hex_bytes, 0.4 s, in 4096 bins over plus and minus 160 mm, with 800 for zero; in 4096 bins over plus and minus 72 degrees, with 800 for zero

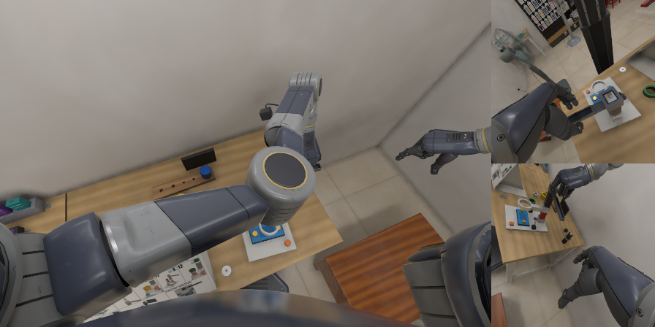R 488 543 306, 0 100 0, -87 0 49, 55, tips 15 -1 125, 15 94 126, 6 44 74, -10 40 66, -21 39 59. L 130 569 306, -14 99 6, -30 -9 95, 34, tips 15 -22 124, 24 -71 126, 6 -71 125, -10 -40 66, -21 -39 60. Base. Head 0 60. Camera 853, 0 87 49, 100 0 0

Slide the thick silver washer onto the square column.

AA3BD17508017F48DD92A8038127F280E739720800800800800800800800800800B669FC6CF8357FE6D5A69800800800800800800800800800800800800800800800800800800800800
